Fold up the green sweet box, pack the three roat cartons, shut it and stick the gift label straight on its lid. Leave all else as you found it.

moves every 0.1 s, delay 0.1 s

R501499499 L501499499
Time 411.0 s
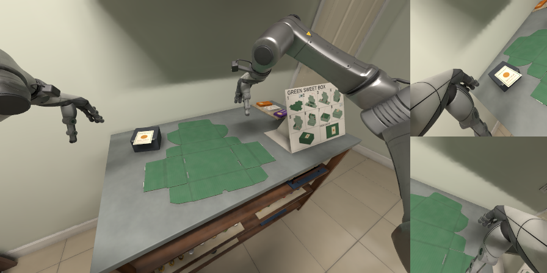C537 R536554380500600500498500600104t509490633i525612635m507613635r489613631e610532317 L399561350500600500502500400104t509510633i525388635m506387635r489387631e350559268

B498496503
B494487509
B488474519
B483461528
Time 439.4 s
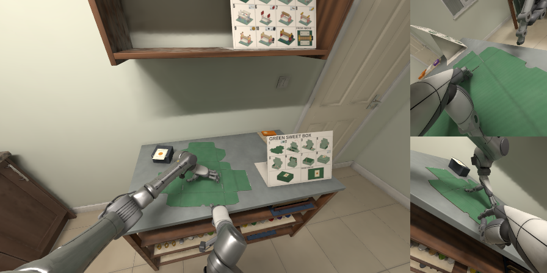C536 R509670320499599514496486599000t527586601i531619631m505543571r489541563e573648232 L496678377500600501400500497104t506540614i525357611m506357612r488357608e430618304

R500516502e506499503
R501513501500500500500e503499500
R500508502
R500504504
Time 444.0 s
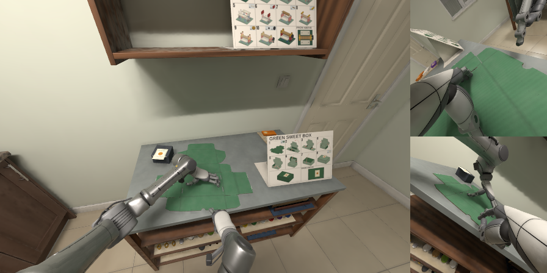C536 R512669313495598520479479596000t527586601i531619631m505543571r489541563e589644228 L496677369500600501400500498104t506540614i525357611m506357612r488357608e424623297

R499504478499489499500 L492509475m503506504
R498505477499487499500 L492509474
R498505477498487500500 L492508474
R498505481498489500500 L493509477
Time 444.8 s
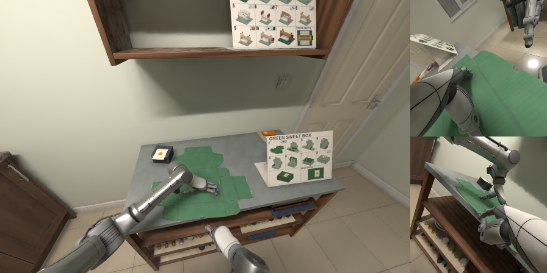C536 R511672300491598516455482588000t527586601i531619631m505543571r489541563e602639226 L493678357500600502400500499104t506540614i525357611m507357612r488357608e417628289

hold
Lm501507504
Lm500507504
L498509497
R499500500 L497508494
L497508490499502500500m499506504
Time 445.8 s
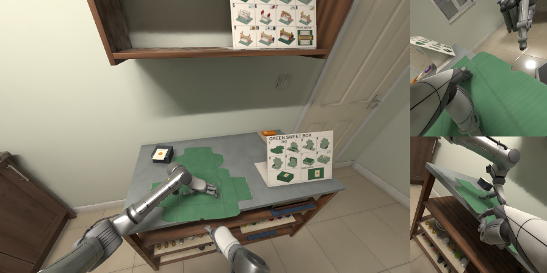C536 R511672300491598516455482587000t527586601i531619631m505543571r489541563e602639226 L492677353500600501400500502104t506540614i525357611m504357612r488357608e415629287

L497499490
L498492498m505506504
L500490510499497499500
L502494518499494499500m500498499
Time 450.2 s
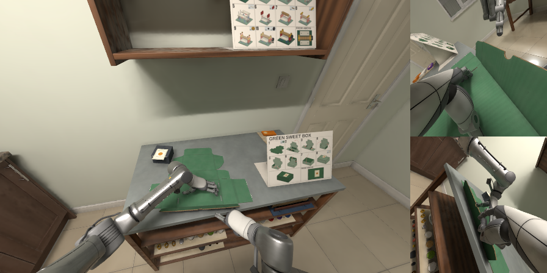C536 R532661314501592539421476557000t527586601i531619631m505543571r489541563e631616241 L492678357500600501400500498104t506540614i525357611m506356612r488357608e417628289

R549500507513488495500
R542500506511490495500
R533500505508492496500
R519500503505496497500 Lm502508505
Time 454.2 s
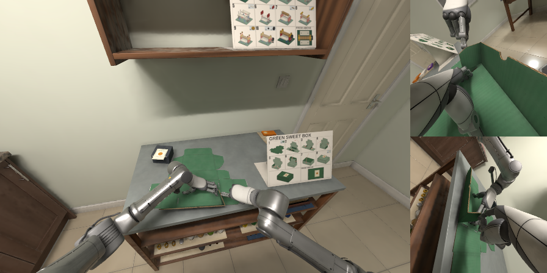C536 R534657342509587549408489537000t527586601i527613633m505543571r489541563e615629251 L492678357500600501400500498104t506540614i525360613m506357612r488357608e416628289

R479507487
R480510485i504509497
R481513485i508512497 Li498496496
R485511485i511516495 Li497494495m501508505
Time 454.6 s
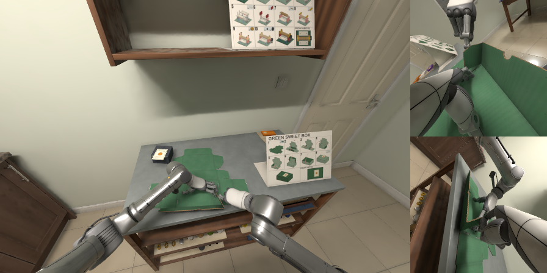C536 R528660338507587548408487537000t527586601i526615632m505543571r489541563e609634248 L492677357501600502400501499104t506540614i525359612m506360613r488357608e416628289

R502487492i507511496 Li499498499
R518466497i507508496e520485509 Li500500501m500507505
R533463502499496499500e537471511 Lm500506504
R542474506499493500500i501498501e549458508 Lm499506504
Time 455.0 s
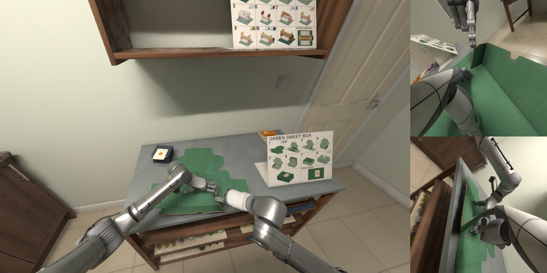C536 R536649336507587548407489534000t527586601i536625628m505543571r489541563e617629249 L493677357501600501400501498104t506540614i524357612m508360613r488357608e416628289

R545487516498491501500i497495503 Lm499505504
R543496526498490501500i496494503
R538503536498489501500 Lm499504504
R532506542498488501500 Lm499503503
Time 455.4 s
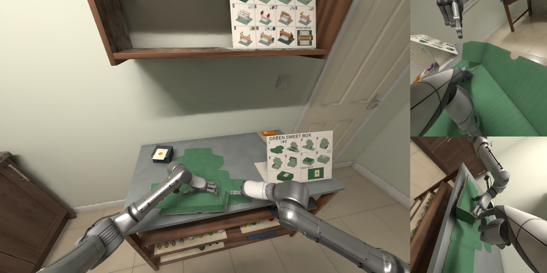C536 R553648347499588547403488520000t527586601i532619631m505543571r489541563e636606255 L492677357501600501400501499104t506540614i524357612m507360613r488357608e416628289

R522508547498489502500 Lt500496503
R515509551498490502500e499470547
R509511552499491501500 Lm498502503
R506511551499492501500
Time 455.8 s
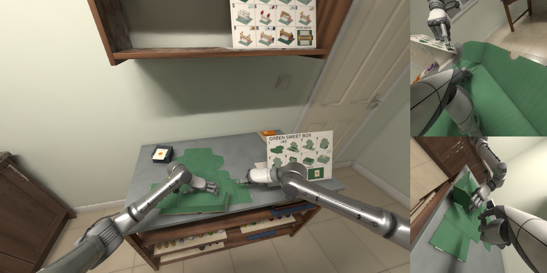C536 R559652365492589545401487508000t527586601i531619631m505543570r489541563e637593274 L492677357500600501400500499104t506540614i524357612m507360613r488357608e416628289

R503515549499492501500 Lm498501503
R501519547499493501500
R498527543499495500500 Lm498500502
R497533537499497500500
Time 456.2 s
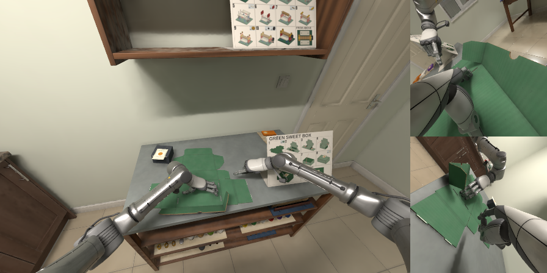C536 R560660385486590542401485498000t527586601i531619631m505543570r489541563e625596290 L492677356500600501400500498104t506540614i524357612m507359613r488357608e416628288

R497534522 Lm498500502
R498530507
R499523499
R499515499
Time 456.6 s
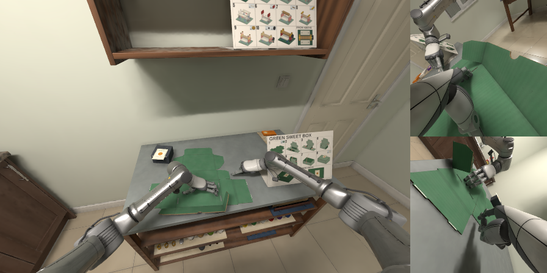C536 R559673390485590542401485497000t527586601i531619631m505543570r489541563e616603295 L492677356500600501400500498104t506540614i524357612m506357612r488357608e416628288

R497508500 Lt500496504
R496504500
R495501499
R494500499
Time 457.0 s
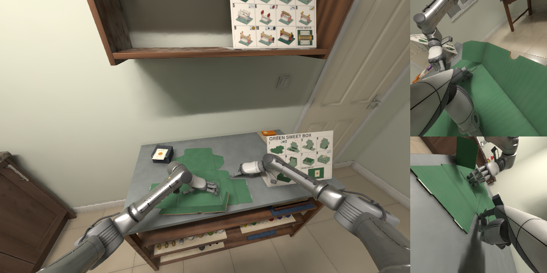C536 R557675391485590542401485497000t527586601i531619631m505543570r489541563e615604295 L492677356500600501400500498104t506540614i524357612m506357612r488357608e416628288

R494500499 Lm500503502
R494500499
hold
hold
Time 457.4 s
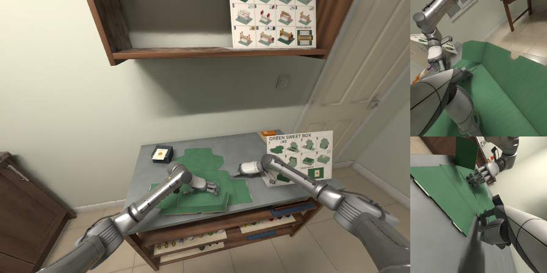C536 R556675390485590542401485497000t527586601i530615632m505543570r489541563e614604295 L492678356500600501400500498104t506540614i524357612m506357612r488357608e416628289

Ri500505498
Ri501506498
Ri501507497 Lm500503503
R497499500
R496498500500500501500i501508497
R496496500500500504500
R496494499500500506500 Li500501500
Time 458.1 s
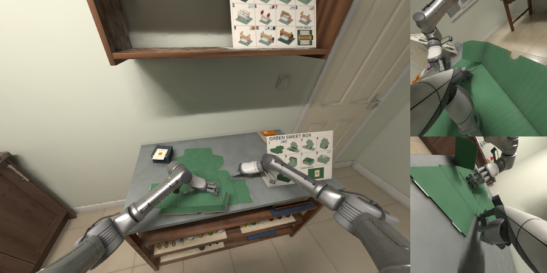C536 R556674390482589542402481497000t527586601i531614632m505543570r489541563e614605295 L492677356500600501400500498104t506540614i524357612m506357612r488357608e416628288

R495491499500500506500i501510496 Lm500504503
R493487499500500505500i501511496 Lt500495504
R490484499500500504500i501512495 Lm500504504
R487482499i501513495e504492503
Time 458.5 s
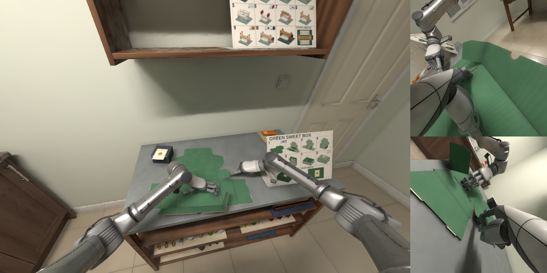C536 R554669390477588542403476497000t527586601i531614633m505543570r489541563e615605294 L492677356500600501400500498104t506540614i524358612m506357612r488357608e416628288

R484482499500500499500i501514495e504490505
R482483499e503490506
R480486498499501496500i502513494e501492506
R481490499500501495500i504509495e500492507
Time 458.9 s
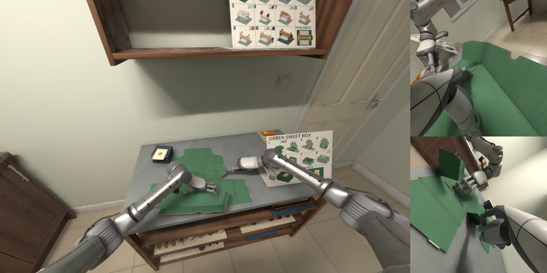C536 R548661390479588541403478498000t527586601i529628627m505543570r489541563e617600295 L492677357500600501400500498104t506540614i524358612m506357612r488357608e416628289

R488494499i504503498
Ri504500500
Ri504497501
Ri504496502 Lm501505504
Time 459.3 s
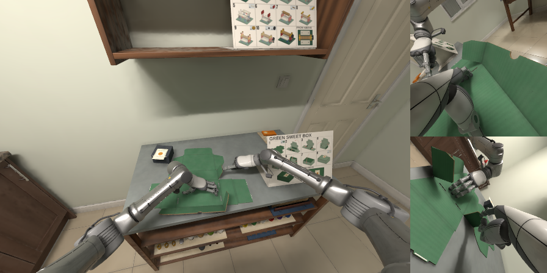C536 R547660390480589542402479498000t527586601i531629626m505543570r489541563e618599296 L492677356500600501400500498104t506540614i524358612m506357612r488357608e416628288

Ri503495503
Ri503494503
R500500499500499498500
R507494500500499495500
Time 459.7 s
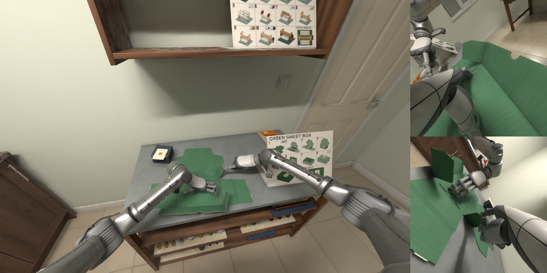C536 R547659390480589542402479497000t527586601i531624629m505543570r489541563e618599296 L492677356500600501400500498104t506540614i524358612m506357612r488357608e416628288

R516491501500500493500i503495502
R525502502i499495502
R527521501500500497500i497497501
R520532501 Lt500495505
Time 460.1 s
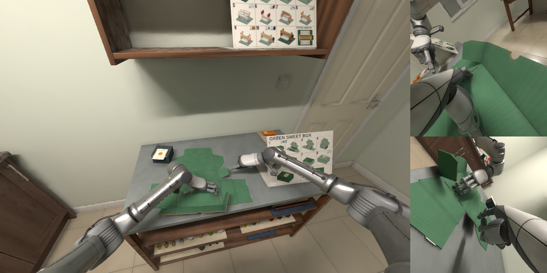C536 R557663390486590542401486497000t527586601i532618631m505543570r489541563e620597295 L492677356500600501400500498104t506540614i524358612m507357612r488357608e416628288

R508531501
R497524499500500500500
R491514499
R488501499
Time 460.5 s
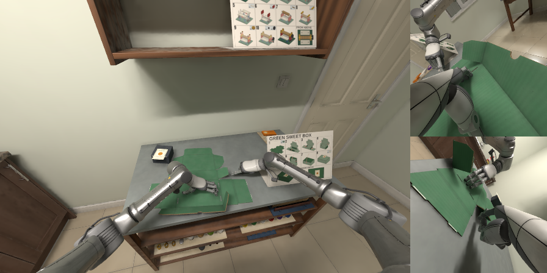C536 R556672390485590542401485497000t527586601i531619631m505543570r489541563e616602295 L492677356500600501400500498104t506540614i524358612m507357612r488357608e416628288

R485493499
R483488499 Lm500506504
R482486499
R481486499499500500500e498493507
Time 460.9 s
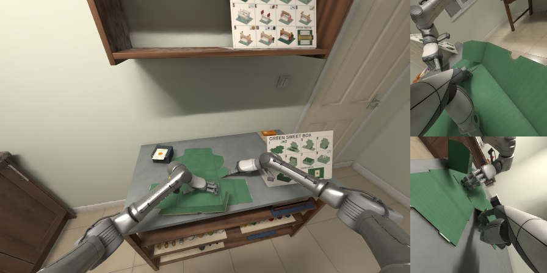C536 R551668390486590542401486497000t527586601i531619631m505543570r489541563e616601296 L492677356500600501400500498104t506540614i524358612m507357612r488357608e416628288

R479487499498500500500e495493510 Lt500494505
R475489500497499500500e491495513
R471493500496499500500
R469497501495499500500
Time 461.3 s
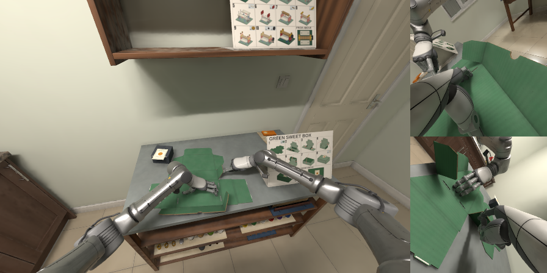C536 R539663390485592537401485497000t527586601i531618631m505543570r489541563e613599300 L492677356500600501400500498104t506540614i524358612m506357612r488357608e416628288

R469501501494499500500i500501500
R470505501494499500500
R474508501494500499500
R479511501494500499500
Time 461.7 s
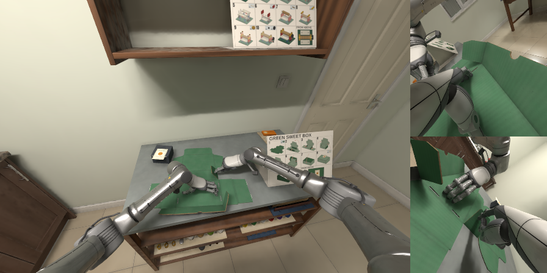C536 R528666390486595529401486497000t527586601i531618632m505543570r489541563e605600306 L492677356500600501400500498104t506540614i524358612m506357612r488357608e416628288

R483512501495499500500i500502499
R488513501
R494509500
R504489499
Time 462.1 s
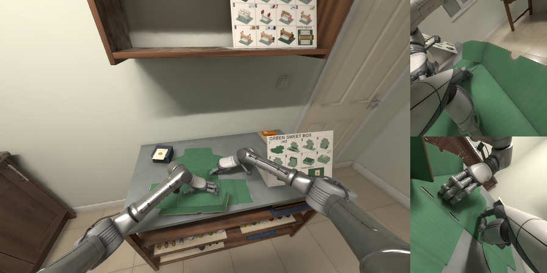C536 R524671390485596525401485497000t527586601i531619631m505543570r489541563e599602309 L492677356500600501400500498104t506540614i524358612m507357612r488357608e416628288

R513466500
R522454501e525475501
R527457500
R535466496i500499500
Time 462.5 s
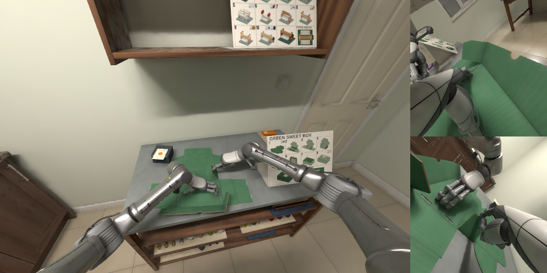C536 R532655390485595526401486497000t527586601i531620631m505543570r489541563e608594308 L492677356500600501400500498104t506540614i524358612m506357612r488357608e416628288

R540476490499500499500
R544488483499499499500
R545497479499499499500
R546503477499499499500 Lm500507504
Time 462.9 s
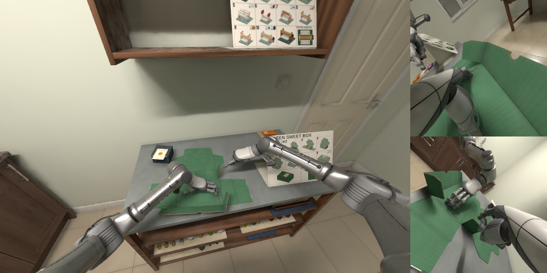C536 R552649383486596525401487496000t527586601i531619631m505543570r489541563e621589299 L492677356500600501400500498104t506540614i524358612m506357612r488357608e416628288

R545505477499499499500e525492476
R545510478499499499500e522493478
R544514480499499499500
R544518481499499499500
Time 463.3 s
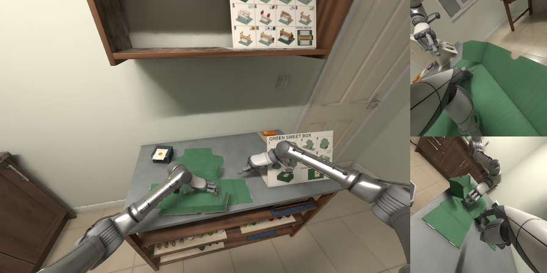C536 R571654374487596525401488495000t527586601i531619631m505543570r489541563e631586289 L492677356500600501400500498104t506540614i524358612m506357612r488357608e416628288

R541521482499498499500
R530531487499499499500 Lt501493506
R518540493
R507537497
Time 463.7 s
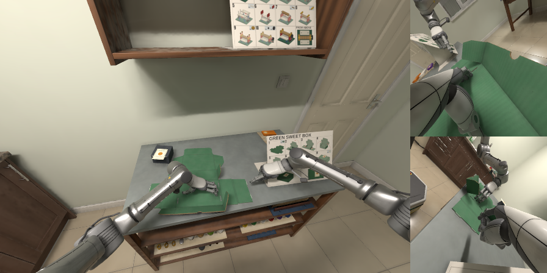C536 R582667370487596524401488494000t527586601i531619631m505543570r489541563e633591283 L492677356500600501400500498104t506540614i524358612m506357612r488357608e416628289

R501527499
R498518500500500499500e492507505
R497513500
R496507500 Lm501507505
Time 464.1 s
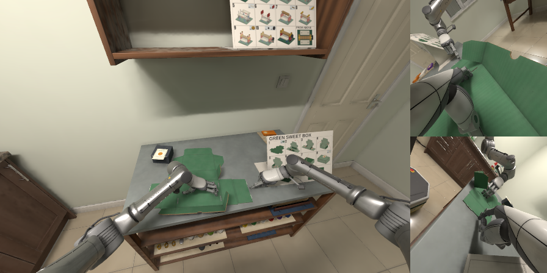C536 R582674370487596524401489494000t527586601i531619631m505543570r489541563e630595284 L492678356500600501400500498104t506540614i524358612m506357612r488357608e416628288

R495503499
R494500499
R494500499i500499501
R494499499
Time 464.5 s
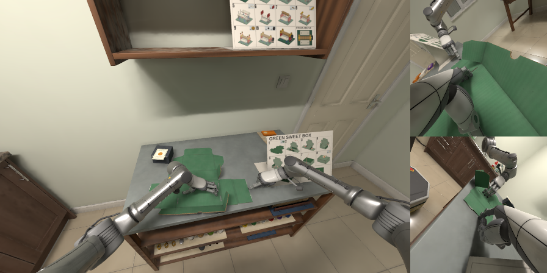C536 R580675370487596524401489494000t527586601i531617631m505543570r489541563e629596284 L492678356500600501400500498104t506540614i524358612m507357612r488357608e416628288

R495500500
Ri501502499
R497501500i501504499
Ri501505498
Ri501506498
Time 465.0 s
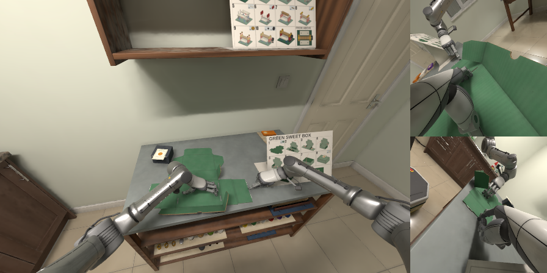C536 R579675370487596523401488494000t527586601i531615632m505543570r489541563e629596285 L492678357500600501400500498104t506540614i524358612m507357612r488357608e416628288

hold
R496500499i501507497 Lm500507505
R495498498500501501500i501508497
R495496498500501504500i501509497
R496494499500500506500
R495490499500500506500i501511496
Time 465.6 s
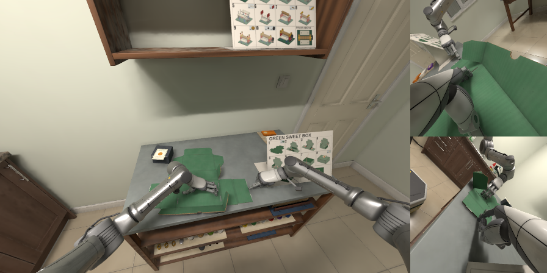C536 R579673369482595524402483494000t527586601i530613633m505543570r489541563e629597283 L492677356500600501400500498104t506540614i524358612m507357612r488357608e416628288

R493486499499500505500
R489482499
R486480499i502513495 Lm500507505
R483480499500500500500i502514495
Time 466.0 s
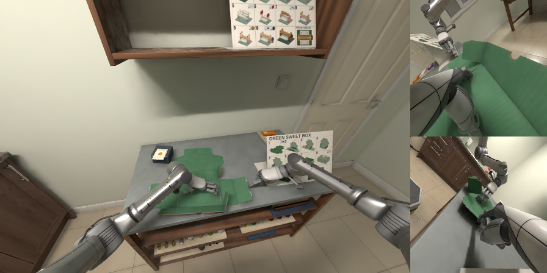C536 R576666369479595523402479494000t527586601i530611633m505543570r489541563e631595283 L492678356500600501400500498104t506540614i524358612m506357612r488357608e416628288

R480481498500500499500i502515494
R478483498500500497500i502516494e503489505
R478487498500500495500i502517493e502489506 Lt501492506
R485493500i502512494e500493505
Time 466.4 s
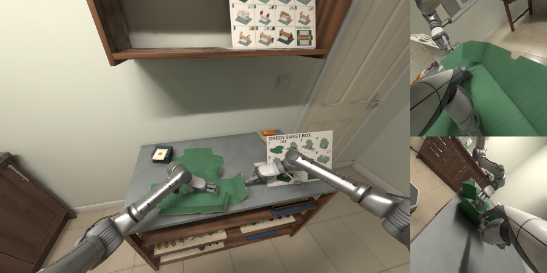C536 R569660368482596523402483494000t527586601i531624629m505543570r489541563e632590284 L492677357500600501400500498104t506540614i524358612m506357612r488357608e416628288

R494496500i501508496
Ri501503499
hold
Ri501501500
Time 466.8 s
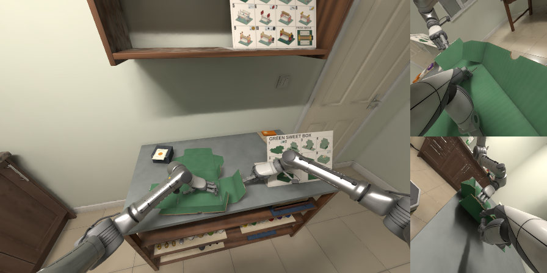C536 R568659368483596523401484494000t527586601i532628627m505543570r489541563e632590284 L492678356500600501400500498104t506540614i524358612m506357612r488357608e416628288

Ri501501499
Ri501499500
R501499500i500498500 Lt501492507
R510496500500500499500i500499500
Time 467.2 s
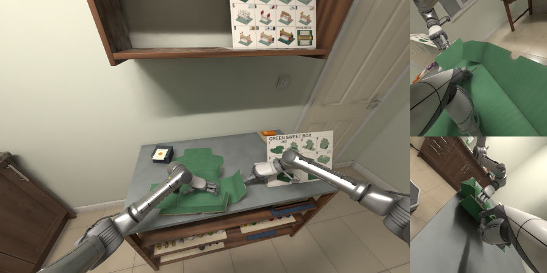C536 R569659368483596523401484494000t527586601i532625628m505543570r489541563e633590284 L492678356500600501400500498104t506540614i524358612m506357612r488357608e416628288

R520496501501500498500i499498501
R527508502501500497500i499497501
R526523501i499496501
R516533501i499496501 Lm501507505
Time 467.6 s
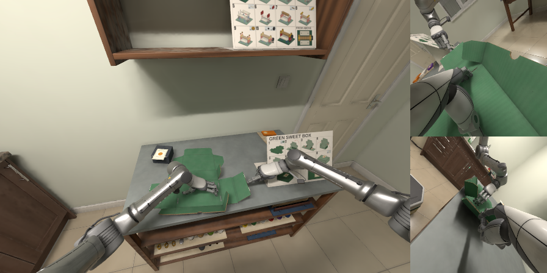C536 R579664369485596524401486494000t527586601i531620630m505543570r489541563e633590283 L492678356500600501400500498104t506540614i524358612m506357612r488357608e416628288

R503535500499500502500i500497501
R488529499499500506500i500499501
R476519499499500509500i500498501
R468511498498500512500i499504499e484519506
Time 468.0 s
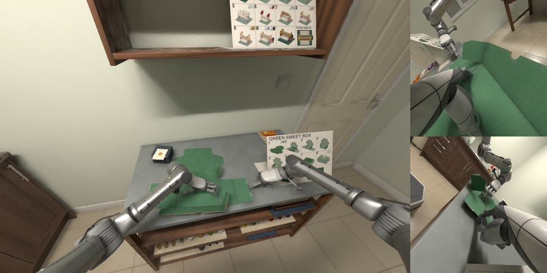C536 R576675369478595522402479494000t527586601i531603635m505543570r489541563e627599284 L492678357500600501400500498104t506540614i524358612m507358612r488357608e416628288

R465506499497500513500i499511498e482518508
R464503500495499513500i501521496e480516510
R464499500493498512500i502529495 Lm501501503
R463492501493498507500t501503498i502538494 Lm500500503
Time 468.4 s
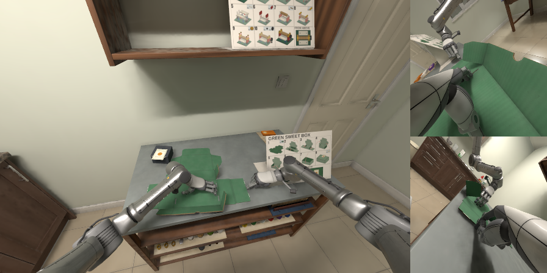C536 R566675368460590515408461494000t526581605i528583635m505543570r489541563e620604288 L491677357501600501400501497104t506540614i524358612m507362614r488357608e414629288

R463484503493498501500t501503498i502544493 Lm499499502
R462480503492498496500i502547490 Lm500496502
R462481501492498493500t501503497i502548488 Lm500495500
R458485500493499490500i502550486 Lm500493500
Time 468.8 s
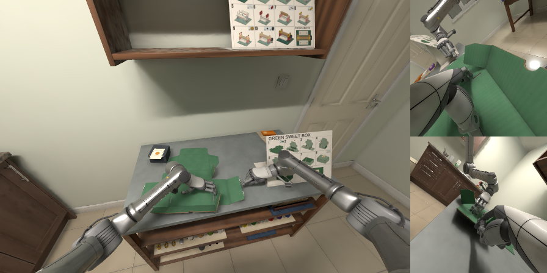C536 R557666368460592504408460493000t527583604i529608635m505543570r489541563e619601293 L491677357502600502400502498104t506540614i524358612m506364615r488357608e414628289

R460490500494499486500i501532484 Lm500491498
R468483500497500485500i501517487e499478518 Lm500490498
R472483498499501485500t500501499i501512491e499477517 Li500500501m500490496
R489472499501501486500i501509493e506472512 Lm500489495
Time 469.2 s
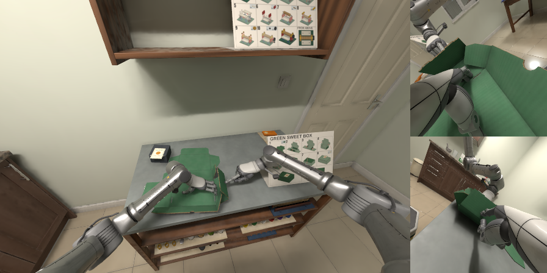C536 R544660367481598498402481494000t527584603i531640620m506543570r489541563e619594300 L492677357502600501400502498104t506538616i524358611m506363616r488357608e416628288

R507459500501500489500i501505496e514467506 Lm500487494
R519451501501500493500i501500499e518466501 Lt501493505m500486493
R519450500i501498501e516469499 Lm500485493
R503452500500501498500i501492506 Lt501493505m500484493
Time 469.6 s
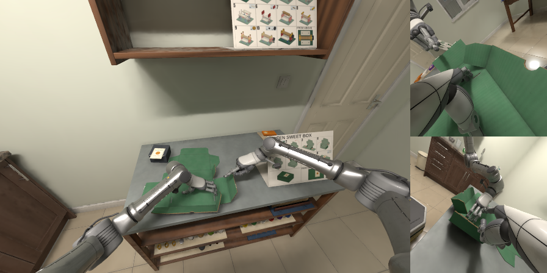C536 R550643368489599500401489494000t527584603i532641618m506543570r489541563e626580300 L492677357501600501400501498104t506539615i525358612m507363614r488357608e416628288

R483458498499502497500i500485509 Lm500483493
R463472496499503495500i499485509 Lt501493506m500494497
R450487495500504494500i499486507 Lm500506502
R445502494500504495500i499491504 Lm500509504
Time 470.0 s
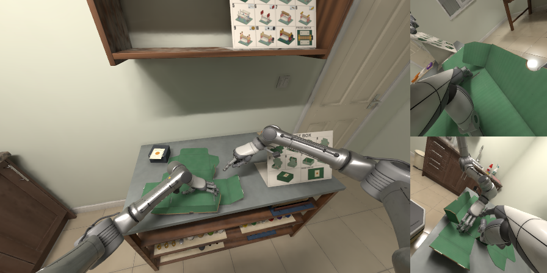C536 R534631366497600500400497499000t527584603i532622630m506543570r489541563e622575305 L492678356498600501400498498104t506540614i525356611m507351609r488357608e416628288

R449510495500503496500 Lm500508503
R459516496 Li500502501m500507504
R470517497 Lm500507504
R484512498 Lm500507504
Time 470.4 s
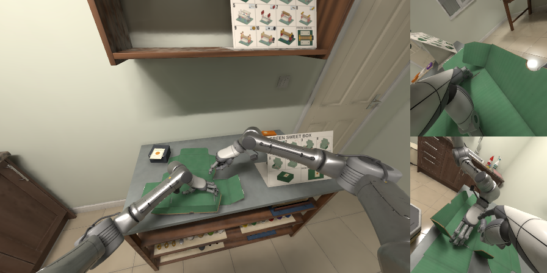C536 R519637364500600500400500501000t527584603i531619631m506543570r489541563e612580312 L492678356499600501400499498104t506540614i525357611m507354610r488357608e417628288

Lm500507504
Lt501492506m500508505
R500500500
R502501500e500498501 L499506497i501502502m500508506
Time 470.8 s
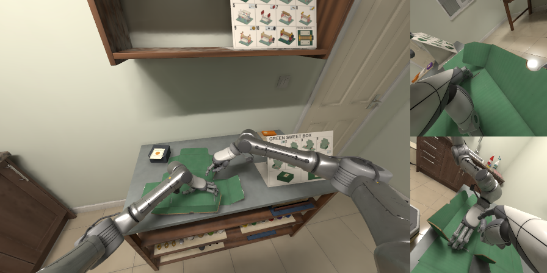C536 R519638365499600500400499501000t527584603i531619631m506543570r489541563e611581312 L492678356499600501400499498104t506540614i525357611m506355610r488357608e416628288

R512503500502500500500e508496496 L496498497m500509506
R525505501504500501500 L489490498
R538507501505500502500 L475489501499499499500i499500500m500507504e486498497
R546509500506499503500 L465494503t500498502i499499499m500499499
